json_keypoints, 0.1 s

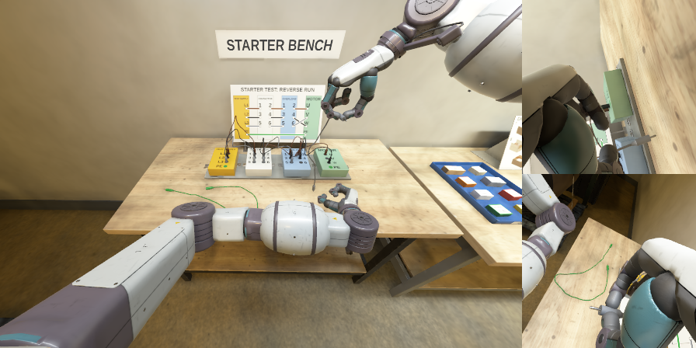R 641 -220 403, -7 1 -100, 12 99 0, 0, tips 25 44 133, 28 70 135, 9 56 79. L 639 -260 93, 78 45 -42, -52 85 -5, 11, tips 24 -36 133, 26 -80 135, 9 -55 93. Base. Head 0 43. Camera 180 0 622, 73 0 -68, 0 -100 0
{"right": {"points": [648.7, -221.3, 523.1, 639.7, -230.0, 403.3, 642.0, -210.2, 403.4], "thumb": [25.3, 43.9, 132.9], "index": [28.2, 69.8, 135.4], "middle": [8.8, 56.3, 78.6]}, "left": {"points": [545.1, -314.7, 143.9, 631.1, -247.1, 92.1, 647.4, -273.9, 93.8], "thumb": [24.2, -35.7, 133.0], "index": [25.9, -80.3, 135.4], "middle": [8.8, -54.7, 92.8]}, "base": [0.0, 0.0, 0.000], "head": [-0.002, 0.750]}

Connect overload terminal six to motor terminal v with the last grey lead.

{"right": {"points": [648.7, -221.3, 523.2, 639.6, -230.0, 403.4, 642.0, -210.1, 403.5], "thumb": [26.5, 52.9, 128.9], "index": [29.4, 60.9, 130.7], "middle": [8.8, 56.4, 78.6]}, "left": {"points": [545.0, -314.7, 143.8, 631.2, -247.3, 92.1, 647.3, -273.7, 93.8], "thumb": [24.3, -35.8, 133.0], "index": [25.6, -80.9, 135.6], "middle": [8.8, -54.0, 92.2]}, "base": [-0.1, 0.1, 0.000], "head": [0.000, 0.750]}
